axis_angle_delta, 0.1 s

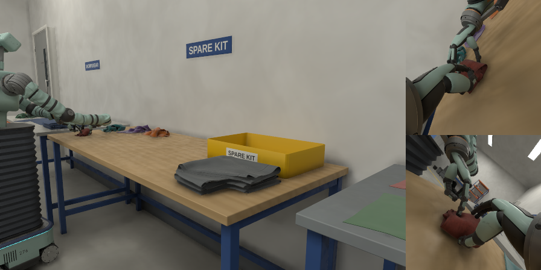R 520 -114 34, -12 55 -83, -18 81 56, 58, tips 13 4 104, 18 75 105, 3 74 105. L 434 -96 20, 19 -1 -98, -98 8 -19, 0, tips 28 -65 79, 24 -92 102, 5 -33 53. Base. Camera -671 -2087 349, 79 59 -16, 60 -80 0

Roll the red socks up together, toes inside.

right position: -0.1 0.3 -0.6; rotation: -0.98 -0.21 0.00 5.4; gripper: 4.6; thumb: 0.1 1.2 0.0; index: 0.0 -0.5 0.0; middle: 0.0 -0.3 0.0
left position: 0.0 0.0 -0.1; rotation: 0.00 1.00 0.00 0.1; thumb: 0.0 0.0 0.0; index: 0.0 0.1 0.1; middle: 0.0 0.0 0.0
base: 0.0 0.0 0.0
